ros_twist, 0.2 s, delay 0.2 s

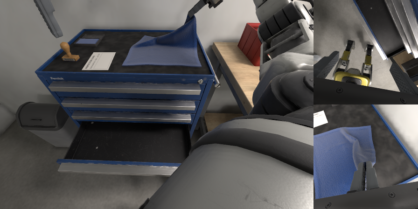R 485 -617 1104, 64 27 -72, 51 -85 14, 5. L 340 -27 1197, 0 0 -100, 0 -100 0, 110. Camera 98 -54 1259, 49 -46 -74, -68 -73 0

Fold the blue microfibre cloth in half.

right_twist: {linear: {x: -0.072, y: 0.054, z: -0.013}, angular: {x: -0.11, y: -0.05, z: 0.73}}
right_gripper: {position: 0.007}
left_twist: {linear: {x: 0.000, y: 0.000, z: 0.000}, angular: {x: 0.00, y: 0.00, z: 0.00}}
left_gripper: {position: 0.110}
